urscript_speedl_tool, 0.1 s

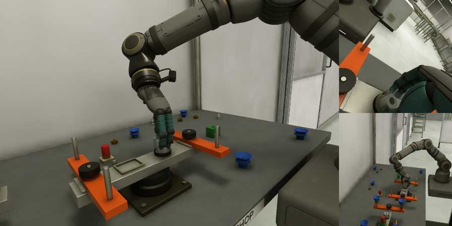R -23 150 384, 0 100 0, 32 0 -95, 29, tips 13 18 104, 18 60 105, 3 60 105. Base. Camera 247, -1 23 97, 100 6 0

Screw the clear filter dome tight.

speedl(in_tool([0.003, 0.002, 0.001, -0.04, -0.06, 1.92]), a=5)
rq_move(209)
set_thumb([0.000, 0.000, 0.000])
set_index([0.000, 0.000, 0.000])
set_middle([0.000, 0.000, 0.000])
set_base([0.000, 0.000, 0.00])
